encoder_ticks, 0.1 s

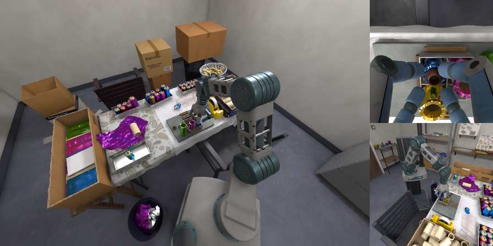R joints 3 -46 26 104 0 50 -51, 514 254 115, 0 0 -100, -5 100 0, 39, tips 0 -26 157, 27 0 158, 0 32 160, -27 0 158. Torso joints 543. Base. Head 19 54. Camera 9 186 765, 56 19 -81, 32 -95 0
2086,1528,2348,3227,2048,2617,1472,39,0,-26,157,27,0,158,0,32,160,-27,0,158,543,0,0,2048,2259,2664

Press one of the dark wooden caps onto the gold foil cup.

2076,1530,2353,3216,2050,2624,1478,34,0,-26,157,26,0,158,0,28,159,-27,0,158,543,0,0,2048,2258,2664
